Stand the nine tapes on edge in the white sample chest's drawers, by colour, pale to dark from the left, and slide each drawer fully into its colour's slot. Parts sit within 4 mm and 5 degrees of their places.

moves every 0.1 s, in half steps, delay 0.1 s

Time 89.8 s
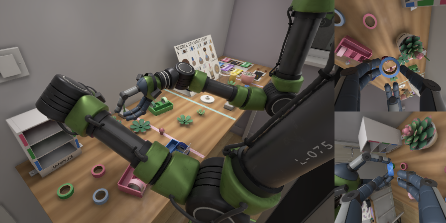C535 R472589373429561464545578544031t500475646i512523647m488523647e604581387 L459596367521590538462472588039t500528645i512472647m488473646e529577297

hold
hold
hold
R493506495
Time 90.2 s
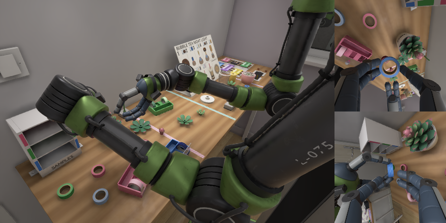C535 R471589373428560465544578545031t500475646i512523647m488523647e604581387 L459596367521590538462472588039t500528645i512472647m488473646e530577297

R484512490498502500500
R474520486498502502500
R469524484t500504500i500496500m500496500 L502498500
R472524486t500511500i500489500m500489500
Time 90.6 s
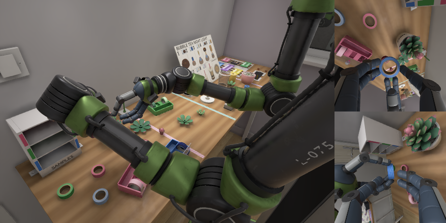C535 R468592371428560465543578544030t500476646i512523646m488523646e601581388 L459596367521590538462472588039t500528645i512472647m488473646e530577297

R478520487t500504499i500497499m500497499
R487512492t500502500i500498500m500498500
Rt500501500i500499500m500499500
Rt500506498i500495499m500495499
